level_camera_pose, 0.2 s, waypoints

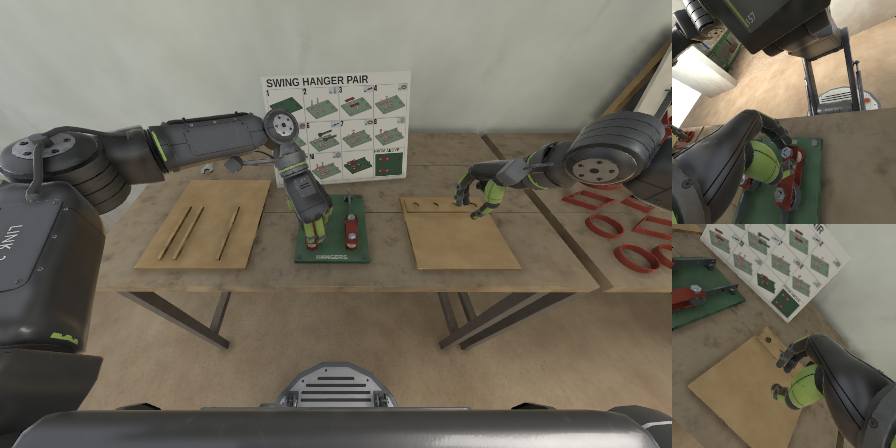R 286 344 335, 1 100 -1, -25 1 97, 24, tips 15 27 124, 24 66 125, 6 66 125, -10 40 66, -21 39 59. L -63 407 315, 2 100 -3, -56 3 83, 21, tips 15 -29 124, 24 -65 125, 7 -65 125, -10 -41 60, -21 -40 54. Base. Head 0 50. Camera 463, 0 77 64, 100 0 0
R571586334501600499475501597024t500500500i500500500m500500500r500500500l500500500 L484602329502600497444503583021t500500500i500500500m500500500r500500500l500500500 B500500500 E500500

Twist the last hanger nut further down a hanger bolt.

Rm501500500l500500499 L485601328503600498415504552021m500501500r500501506l501502503
